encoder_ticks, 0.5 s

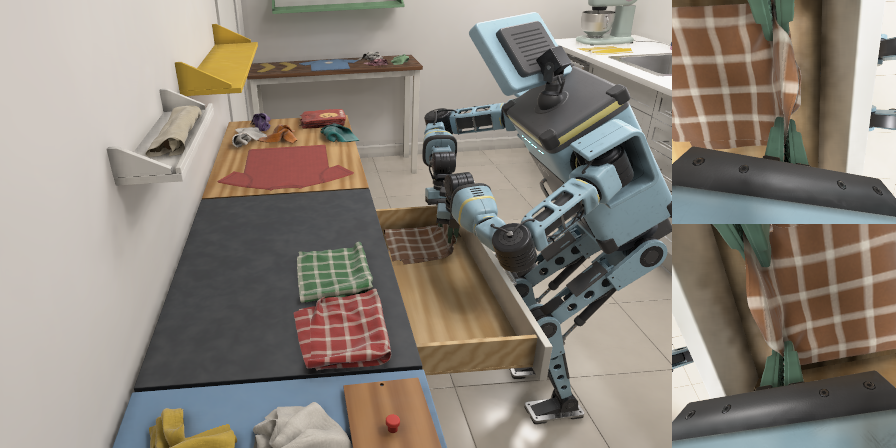R joints 110 34 -94 118 75 -77 -6, 421 -81 731, 0 15 -99, 100 1 1, 4. L joints 93 25 -75 114 -114 92 157, 418 33 732, 0 -17 -99, -96 28 -5, 4. Torso joints 306. Base. Camera 862 1529 1600, -4 -88 -46, -100 7 -4
3299,2438,984,3393,2904,1174,1985,4,3109,2333,1192,3349,755,3094,3836,4,306,0,0,2048

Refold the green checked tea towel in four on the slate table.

3300,2442,985,3405,2903,1171,1993,20,3108,2335,1193,3361,755,3098,3844,19,305,0,0,2048
